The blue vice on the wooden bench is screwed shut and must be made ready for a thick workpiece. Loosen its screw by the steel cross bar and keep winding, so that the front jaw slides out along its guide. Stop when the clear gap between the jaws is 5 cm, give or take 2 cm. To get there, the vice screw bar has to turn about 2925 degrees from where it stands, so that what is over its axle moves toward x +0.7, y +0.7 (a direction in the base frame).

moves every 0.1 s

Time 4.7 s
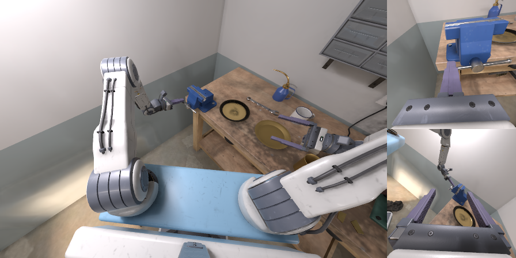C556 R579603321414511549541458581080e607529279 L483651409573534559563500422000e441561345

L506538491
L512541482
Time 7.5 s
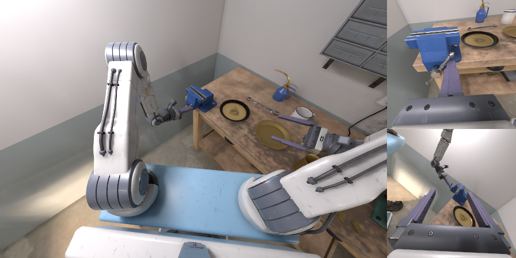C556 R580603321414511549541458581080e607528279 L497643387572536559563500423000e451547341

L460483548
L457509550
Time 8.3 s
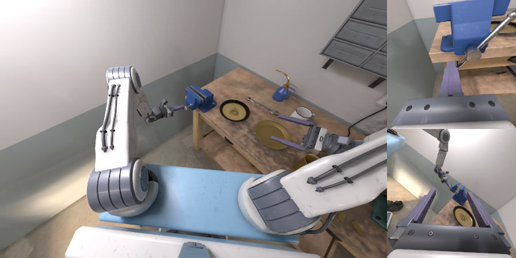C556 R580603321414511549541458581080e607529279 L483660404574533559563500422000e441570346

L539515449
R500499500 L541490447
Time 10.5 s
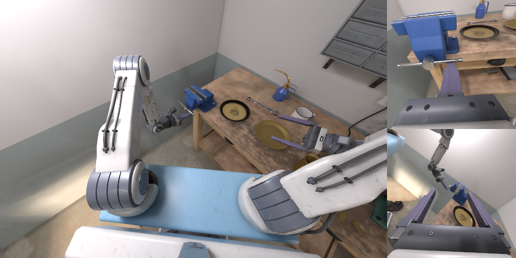C556 R580603320414511549541458581080e607528278 L497652382572535560564500423000e451556344

L479443525
L467457540
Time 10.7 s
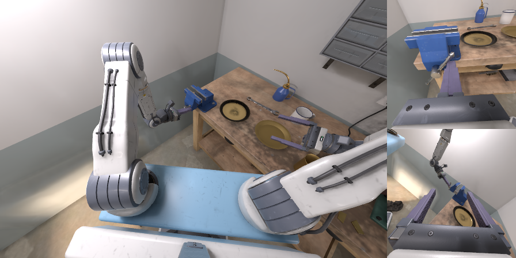C556 R579603321414511549541458581080e607528279 L495643385573535559563499422000e449547340

L460483549
R500500500 L457509551
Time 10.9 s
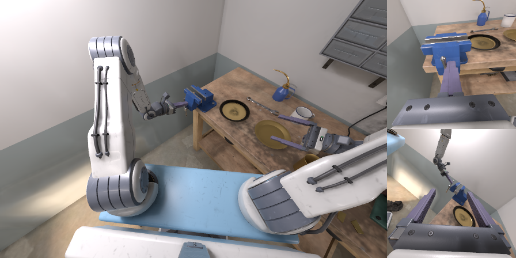C556 R579603321414511549541458581080e607528279 L489639392574535558562499422000e444545339

L462524544
L472534531
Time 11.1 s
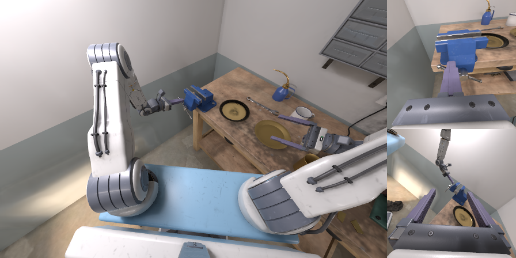C556 R579603321414511549541458581080e607528279 L482642401574534558562499422000e440551341

R500500500 L484529516
L493518507
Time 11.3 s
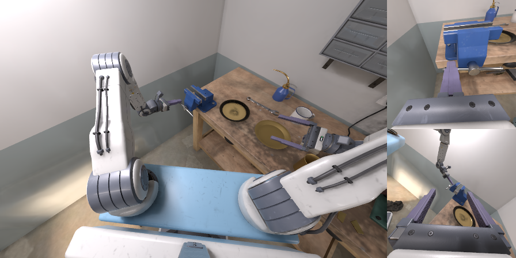C556 R579603321414511549541458581080e607528279 L480647404574534559562499422000e438557343

hold
L499502500
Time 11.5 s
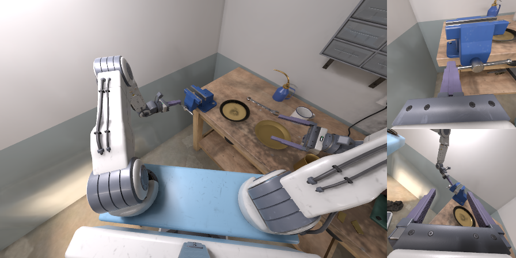C556 R580603321414511549541458581080e607529279 L478650405573534559563500422000e437559343

R500500500
hold
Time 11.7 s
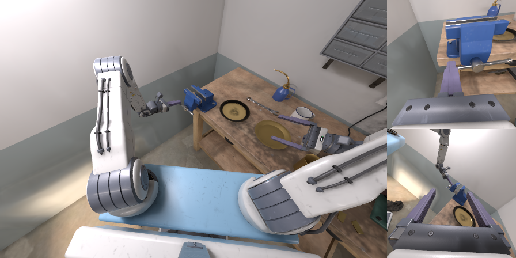C556 R580603321414511549541458581080e607529279 L478650405573534559563500422000e437559343

L500509499
L501524497
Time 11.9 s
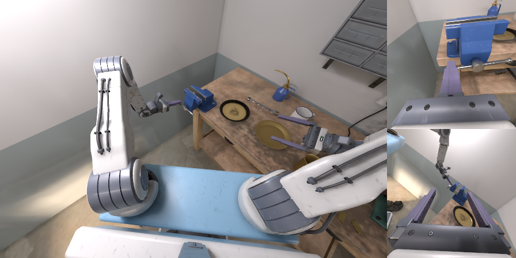C556 R580603321414511549541458581080e607529279 L478650405573534559563500422000e437560343

L507540489
L517550478
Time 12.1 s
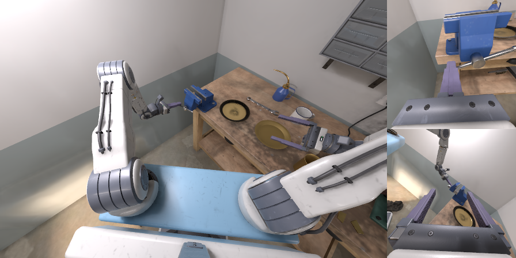C556 R580603321414511549541458581080e607529279 L479655404573533559563500422000e437564344

L528545464
L537531453
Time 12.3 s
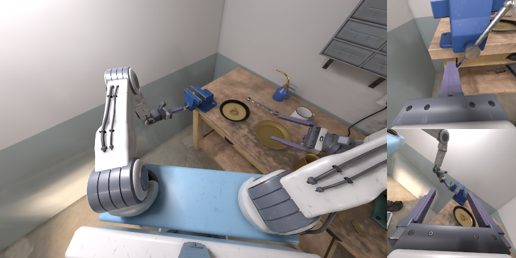C556 R580603321414511549541458581080e607529279 L483663399573533560563500422000e439571346

L541507448
L540482449
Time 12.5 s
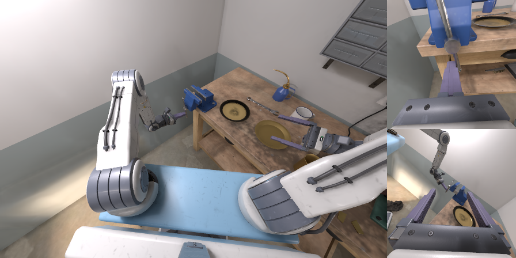C556 R580603321414511549541458581080e607529279 L489666391573533560564500423000e444571347

L533461458
L521443473
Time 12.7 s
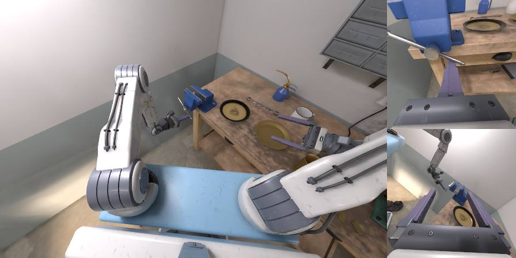C556 R579603321414511549541458581080e607528279 L494660383572534560564500423000e448565346

L505436494
L490437512
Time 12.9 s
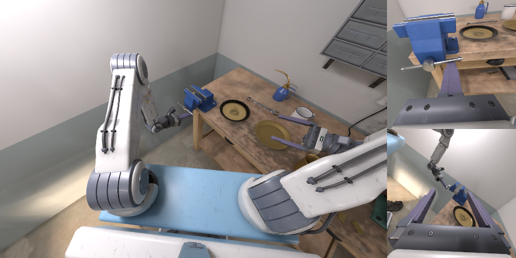C556 R580603321414511549541458581080e607528278 L496651381572535560564500423000e450555343

L476448530
L465464544
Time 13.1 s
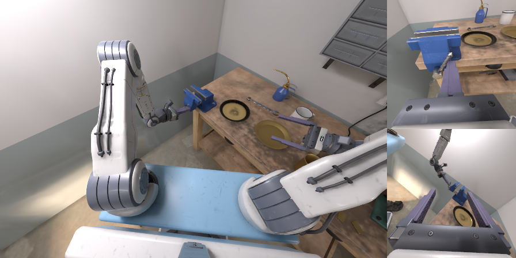C556 R580603321414511549541458581080e607528279 L493642385573536559563499422000e447546340

L459490550
L458514550
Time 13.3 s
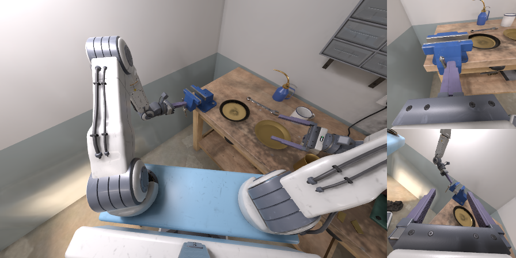C556 R580603321414511549541458581080e607528279 L488639390573536558562499422000e443545339

L464535543
L476555527
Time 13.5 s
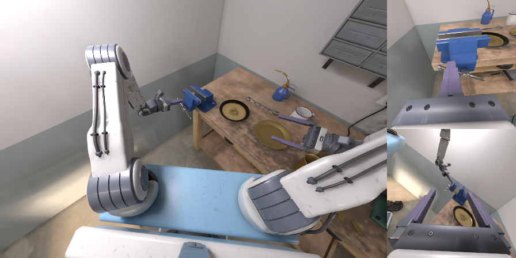C556 R579603321414511549541458581080e607529279 L482642399574535558562499421000e438552341

R500500500 L492563506
L508564486
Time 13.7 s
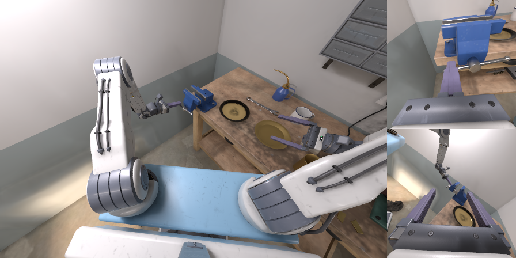C556 R579603321414511549541458581080e607529279 L479651403574533558562499421000e437562344

L522553469
L534536455
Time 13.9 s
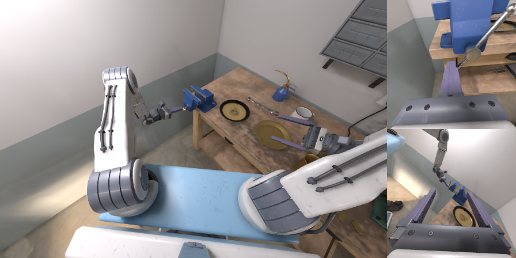C556 R580603321414511549541458581080e607529279 L481663399574533559563500422000e438570345

L540510448
R500500500 L540486448
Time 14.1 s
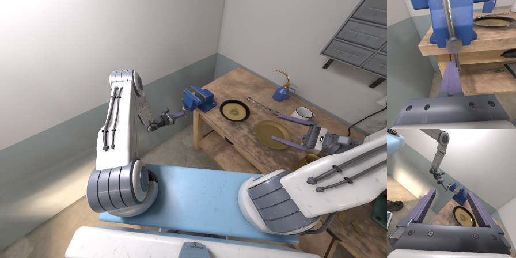C556 R580603321414511549541458581080e607529279 L487666391573533560564500423000e442572346

L534464456
L523446471
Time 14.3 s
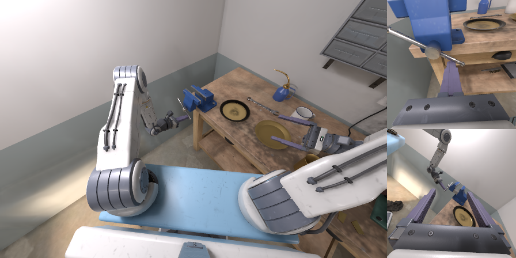C556 R580603321414511549541458581080e607529278 L492663384573534560564500423000e447566346

L507437491
L493436509
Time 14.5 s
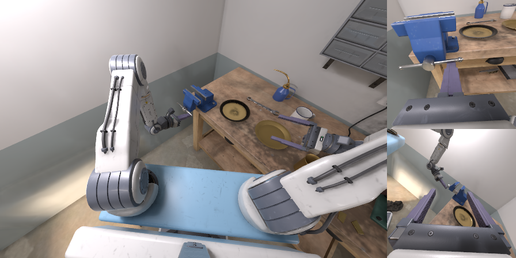C556 R580603321414511549541458581080e607529278 L495652380572535559564500423000e449556344

L478445528
L467461542
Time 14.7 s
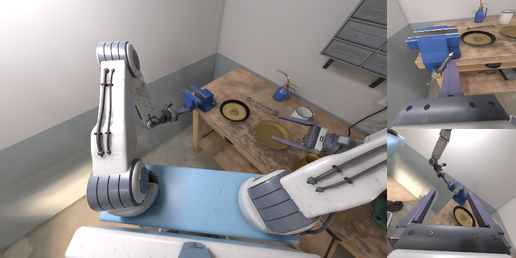C556 R580603321414511549541458581080e607528278 L493644382573536559563499423000e447546340

L459487549
L458511550
